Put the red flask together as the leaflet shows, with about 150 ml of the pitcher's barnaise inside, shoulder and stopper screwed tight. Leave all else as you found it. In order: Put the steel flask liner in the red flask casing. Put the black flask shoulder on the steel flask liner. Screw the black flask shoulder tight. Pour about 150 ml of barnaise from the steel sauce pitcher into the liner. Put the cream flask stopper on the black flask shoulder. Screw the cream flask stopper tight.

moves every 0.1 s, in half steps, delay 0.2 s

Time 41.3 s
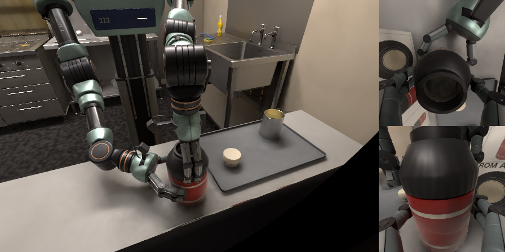C535 R496598331597513479478500402096t500442646i512556647m488556647e407552405 L497582331500600500489500599098t500558646i512443647m488443647e491525410

L497498503500612500500
R499498504 L496498505500612500500
L496498505500610500500
L496498505500608500500
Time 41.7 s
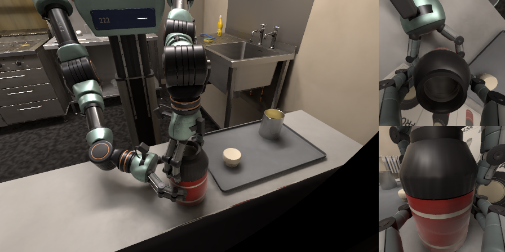C535 R496598331597513479478500402096t500442646i512556647m488556647e407552406 L497583331500600500564499577098t500558646i512443647m488443647e491525410

L496498505500598500500
L498498506500582500500
L498498506500562500500
L498498506500548500500
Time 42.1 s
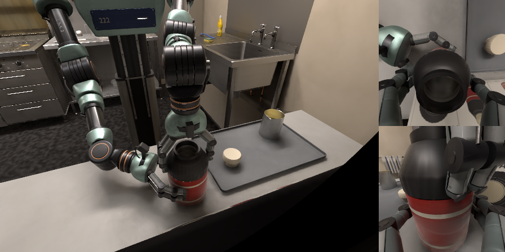C535 R496598331597513479478500402096t500442646i512556647m488556647e406552406 L497583331500600500599500515098t500558646i512443647m488443647e491526410

L498498506500542500500
L498498506502542501500
L498498506502542501500
L498498506500540500500
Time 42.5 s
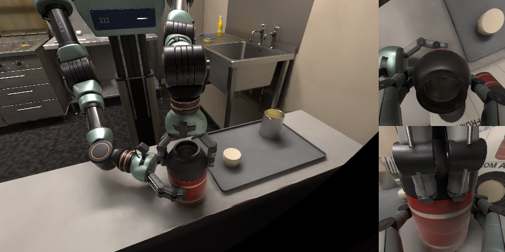C535 R496598331597513478478500402096t500442646i512555647m488556647e406553406 L497583331500600500598500481098t500558646i512443647m488443647e491526411

Ri500472499m500472499 L498500506500530500500
hold
hold
Lt500473500i500520501m500521501
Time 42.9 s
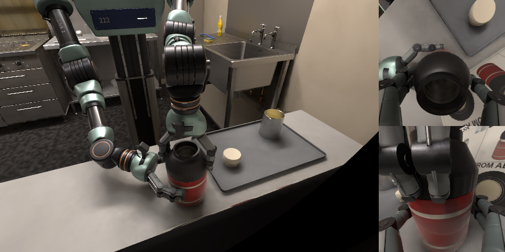C535 R496598330596513475474500403096t500442646i512555647m488555647e406554408 L497583331500600500593500464097t500558646i512444647m488443647e491526411

Lt500491501i500507501m500507501
L499500504500512500500t500501500i500499500m500499500
Lt500502500i500498500m500498500
Lt500502500i500496500m500497500
L497498501500502500500t500503500i500496500m500496500
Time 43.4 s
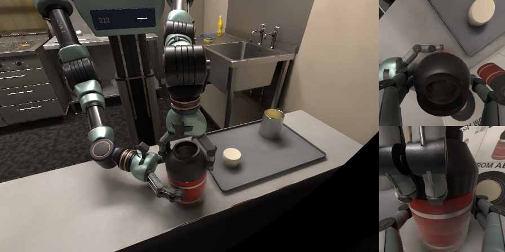C535 R496598330596513475474500403096t500442646i512556647m488556647e407554408 L497583331500600500593500462100t500560646i512443647m488442647e491526411

L497496501500476500500t500505500i500495500m500495500
L499496502500448500500m500497500
L499498502500422500500t500502500
L499498502500406500500t500499500m500500499
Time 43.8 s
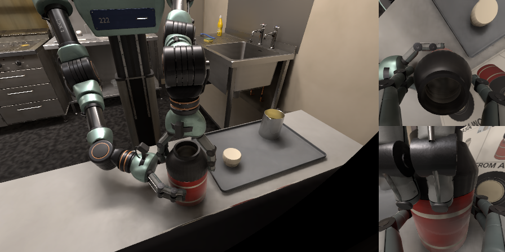C535 R496598331597513478478500403096t500442646i512555647m488555647e407553406 L497583331500600500596500471111t500565646i512438647m488437647e491526411

L499498502500396500500i500499499
L499496502500396500500
L499498502500396500500
L501498504500398500500
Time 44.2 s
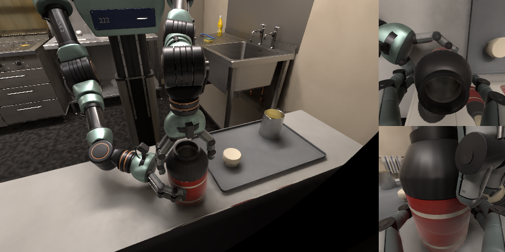C535 R496598331597513478478500402096t500442646i512555647m488555647e407552406 L497583330500600500593500537112t500565646i512437647m488437647e491525410

L501498504500410500500
L501494504500430500500
L501472504500458500500
L506446506499482502500
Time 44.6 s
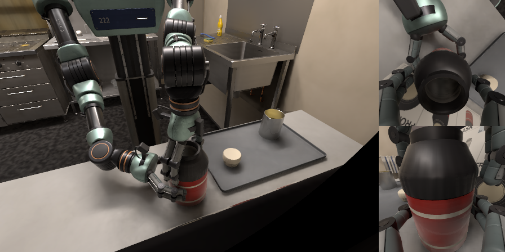C535 R496598331597513478478500402096t500442646i512555647m488555647e407552406 L497583330500600500550500587112t500565646i512436646m488436646e491525410

L526434504495490509500
L549440504491484516500
L568458505488478523500
L574478512489476528500
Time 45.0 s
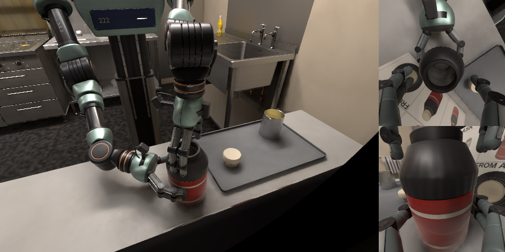C535 R496598331597513479478500402096t500442646i512555647m488555647e407552406 L500573330496600498535503594112t500565646i512436646m488436646e492525410

L575494522489476528500
L574500531489476528500
L572508543491476529500
L572510549490476530500
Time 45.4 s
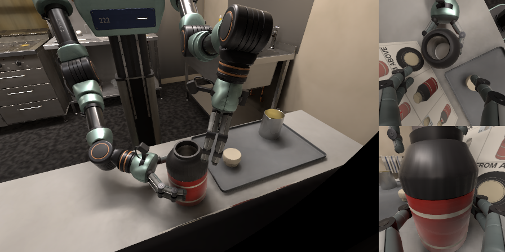C535 R496598331597513479478500402096t500442646i512555647m488555647e407552406 L515569332479597488516516597112t500565646i512436646m488436646e505529414

L569512554491476529500
L571514559491474529500
L568514562489476528500
L567514566488476530500
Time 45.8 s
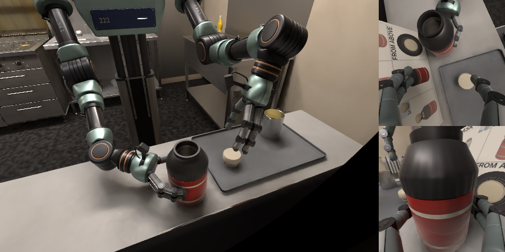C535 R496598331597513479478500402096t500442646i512555647m488555647e407552406 L529571342463590476495523597112t500565646i512436646m488436646e520538425

L564514567490474530500
L562514569491474529500
L561514571491476529500
L561514571491476529500
